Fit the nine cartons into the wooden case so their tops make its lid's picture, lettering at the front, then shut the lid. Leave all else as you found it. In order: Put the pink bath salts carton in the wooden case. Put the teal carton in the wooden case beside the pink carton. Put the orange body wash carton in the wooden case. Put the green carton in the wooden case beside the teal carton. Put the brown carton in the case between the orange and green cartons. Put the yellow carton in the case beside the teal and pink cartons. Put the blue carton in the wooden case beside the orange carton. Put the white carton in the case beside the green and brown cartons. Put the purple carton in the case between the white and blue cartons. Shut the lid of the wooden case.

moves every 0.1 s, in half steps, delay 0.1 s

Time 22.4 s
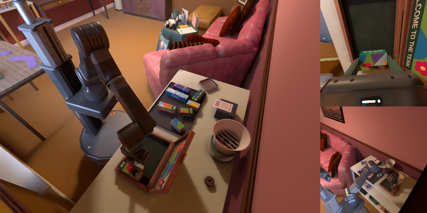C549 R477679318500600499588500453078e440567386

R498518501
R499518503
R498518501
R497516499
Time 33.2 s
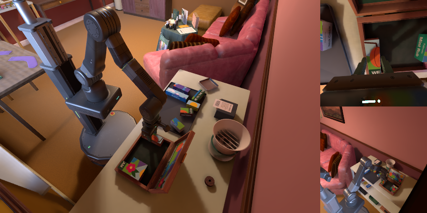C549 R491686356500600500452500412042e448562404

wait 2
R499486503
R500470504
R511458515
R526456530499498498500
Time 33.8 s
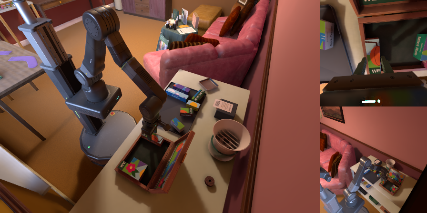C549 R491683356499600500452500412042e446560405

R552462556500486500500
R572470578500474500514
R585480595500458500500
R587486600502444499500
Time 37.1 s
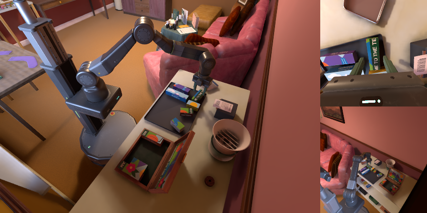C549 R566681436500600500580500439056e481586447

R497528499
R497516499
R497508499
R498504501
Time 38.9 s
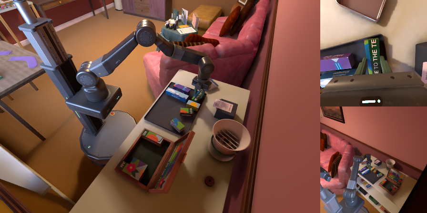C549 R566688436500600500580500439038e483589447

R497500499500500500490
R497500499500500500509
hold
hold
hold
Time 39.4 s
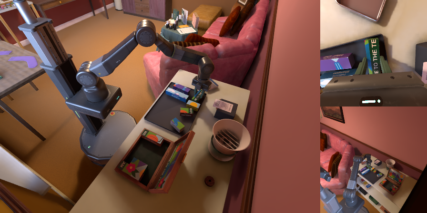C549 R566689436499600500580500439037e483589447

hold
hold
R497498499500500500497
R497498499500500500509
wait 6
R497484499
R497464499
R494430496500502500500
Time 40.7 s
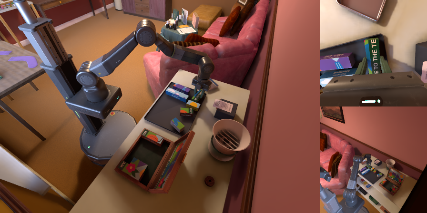C549 R565687436499600500580500439037e483588447

R488404492500508500500
R474398480500516500500
R458412466500526500500
R438438450500540500500
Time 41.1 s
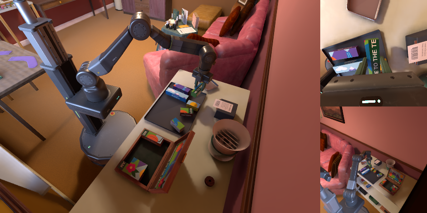C549 R562669433499600500574500433037e477580446

R423462439500554500500
R406480426500570500500
R396490418500584500500
R393492410500590500500
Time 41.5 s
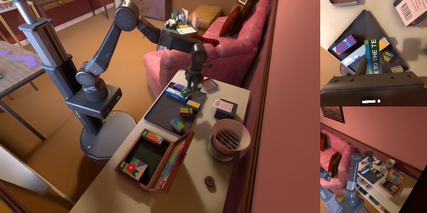C549 R545662419500600500538500407037e464566439

R394492408500592500500
R398492406500592500500
R400492405498592501500
R401492403498592501500
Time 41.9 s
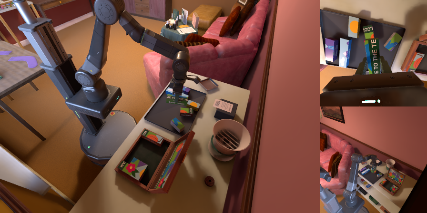C549 R523660399500600501471501404037e450556431

R403490402500592500500
R405490401500592500500
R408492398501592502500
R409492397499592503500
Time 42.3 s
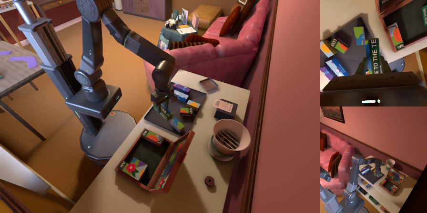C549 R502659378501600500417501444037e439551423

R410492394498592501500
R414492393498590501500
R416492392500586500500
R423498398500574500500
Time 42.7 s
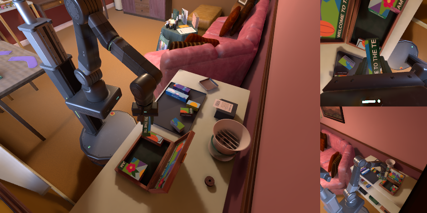C549 R484658356500600501400500508037e431550415

R430508406498558501500
R445530425498538501500
R461550447498522501500
R477560471498510501500
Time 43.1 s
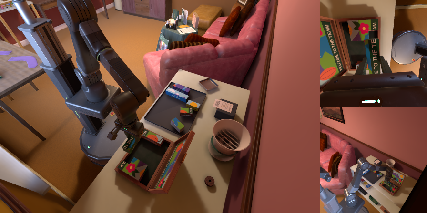C549 R470662337500600500411500545037e429552404

R490560487
R497546497
R498528501500500500500
R499512503
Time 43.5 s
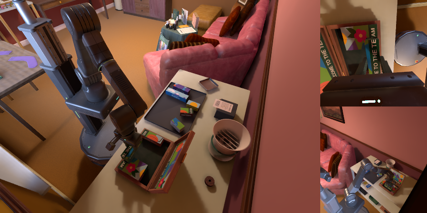C549 R468674334500600500412500547037e432557397

R501506502
hold
hold
hold
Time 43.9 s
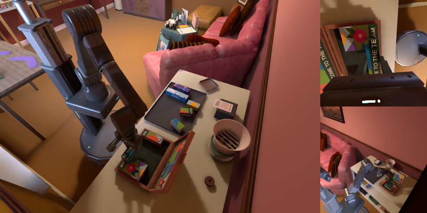C549 R468675334500600500412500547037e433558396

hold
hold
R498498505
R499498507
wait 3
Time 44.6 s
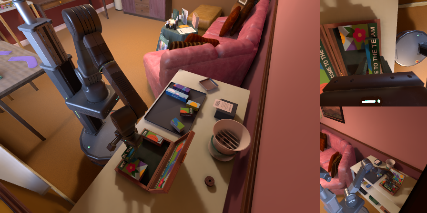C549 R468675335500600500412500547037e433557397

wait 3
R501502502500502500500
R501504502
R501506502
R499506503
R499508503
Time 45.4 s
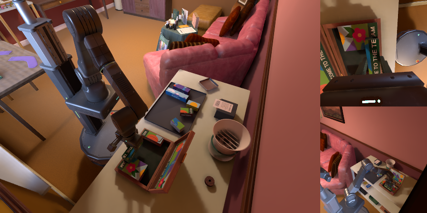C549 R469677335500600500412500548037e434558396

R498510501
R498512501
R500512500
R501514502
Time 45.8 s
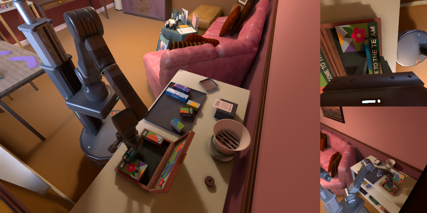C549 R469679334500600500412500548037e435559395

R499516503
R498514501
R498512501
R496512502
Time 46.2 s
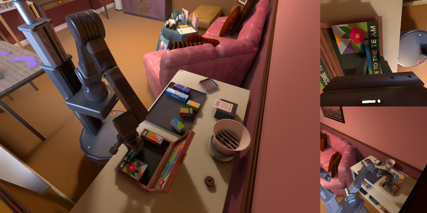C549 R469683334500600500412500548037e436561393

R496510502
R498508501
R498504501500500500510
R499502503500500500504
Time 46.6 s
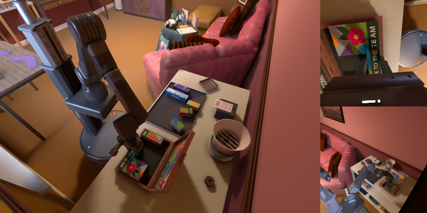C549 R468686334500600500412500548037e437562392

hold
R499498503
hold
hold
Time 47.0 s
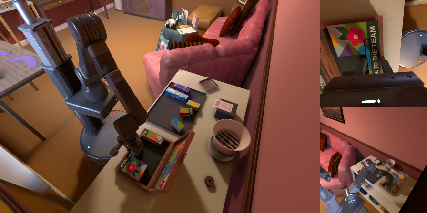C549 R468686334500600500412500548041e438562392

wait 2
R499484503
R502468504
R515456515
R531456533
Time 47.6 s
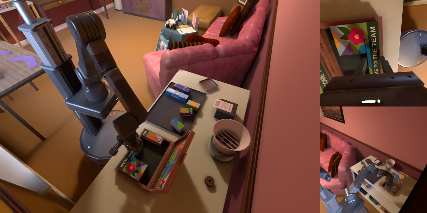C549 R469683334500600500412500548041e436561393

R559462558499494498500
R583470580500490500540
R598478594500484500540
R601486597500482500540
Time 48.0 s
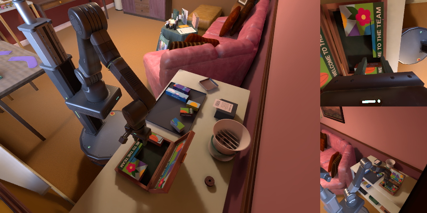C549 R480675345500600500411500545041e438557402

R603492596500480500540
R603494596500480500540
R601494597501480497531
R601494597501480497500
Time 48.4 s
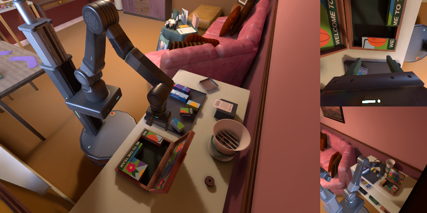C549 R502673365499600500405499532081e447558413

R603494596502480499500
R603498596500480500500
R599500593499482498500
R593506589501488497500
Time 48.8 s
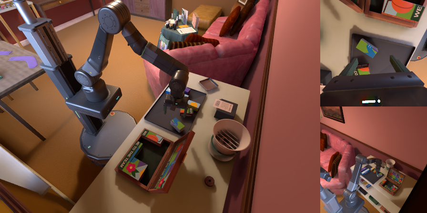C549 R522673383499600500402499519096e457562422

R576512572502492499500
R554520551
R527522528
R508520510
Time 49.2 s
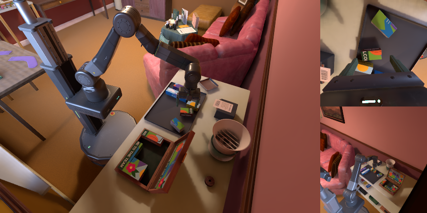C549 R541675401499600500401499511096e467569429

R500514500
R499510498
hold
hold
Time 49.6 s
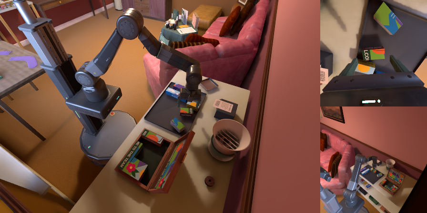C549 R543679403500600500401500511096e469571430

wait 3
R497498499
hold
R497498499
hold
hold
R497510499
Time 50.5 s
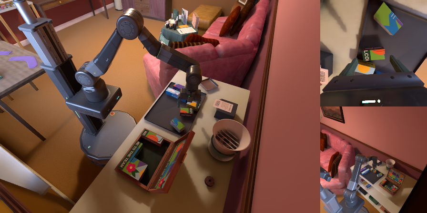C549 R542679402500600500401500511096e469571430

R497524499
R497532499
R497532499
R497526499
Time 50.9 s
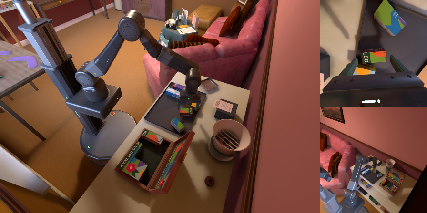C549 R542684402500600500401500511096e470573429

R498518501
R498510501
R498506501
hold
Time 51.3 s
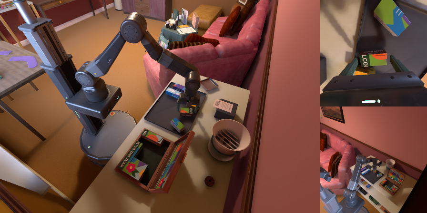C549 R542688402500600500401500511096e472575429

hold
R500498500500500500497
R499498498500500500496
R497498499
hold
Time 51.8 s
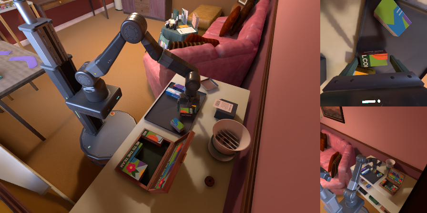C549 R542688402500600500401500511096e472575429

R498498501
R498498501500500500497
hold
R498498501499500498497
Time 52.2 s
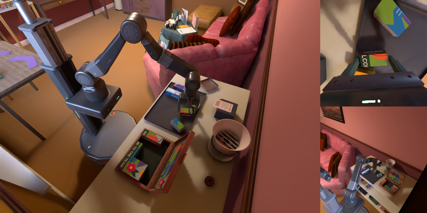C549 R542688402500600500401500511089e472575429

hold
R500498500500500500497
hold
R497500499500500500497
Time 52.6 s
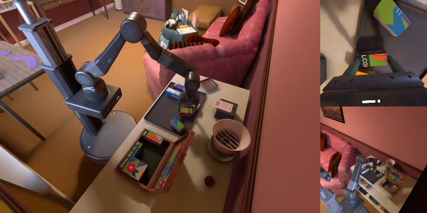C549 R542688402500600500401500511083e472575429

hold
R498498501500500500497
hold
hold
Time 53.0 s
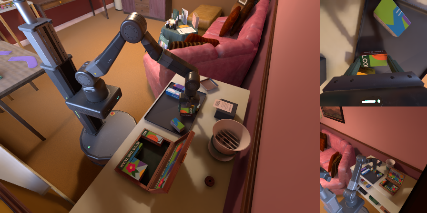C549 R542688402500600500401500511078e472575429

hold
hold
R497482499
R497464497
R486448488500496500500
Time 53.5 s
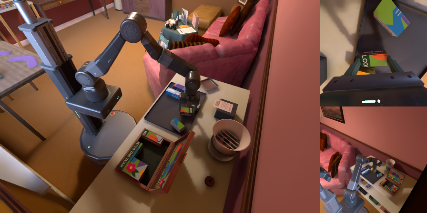C549 R542686402500600500401500511078e472575429

R470442476500486500500
R447446455500454500500
R432456442500422500500
R429470439500404500500
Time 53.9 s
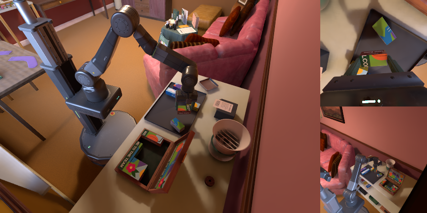C549 R534675395500600500401500487078e464568427

R433480443500398500500
R436486444500394500500
R436488444500392500500
R436490444498394501500
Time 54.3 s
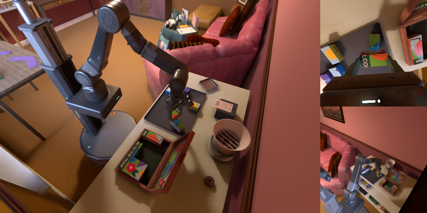C549 R520672383501600500436501423078e455561422

R436490444498394501500
R436492444500394500500
R436492444500394500500
R436492444498392501500
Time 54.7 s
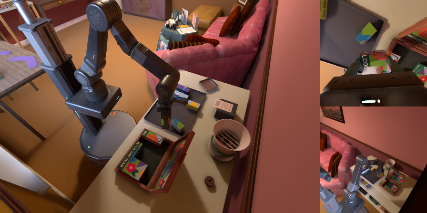C549 R507670371501600501509501400078e448557416

R433494443498394501500
R427496439498398501500
R424500436500406500500
R432506440500436500500
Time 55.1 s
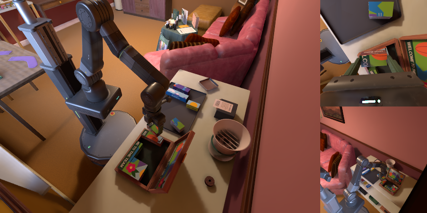C549 R492669358500600500575500434078e441555411

R445514451500468500500
R467520473
R485520491498498501500
R496514500
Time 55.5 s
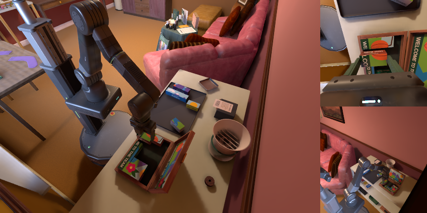C549 R483673349500600501588500452078e438556405

R499508503
hold
hold
hold
hold
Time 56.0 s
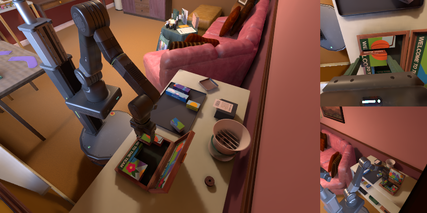C549 R483675349500600500588500452078e439556404

hold
R499498503
hold
hold
R499498503
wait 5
R498502501
R497506499
R497508499
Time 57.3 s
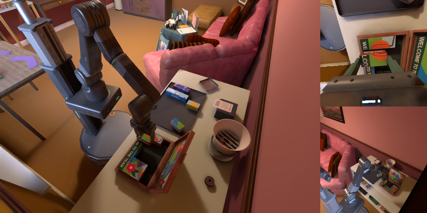C549 R483676349500600500588500452078e439557404

R498510501
R499512503
R499514503
R499516503
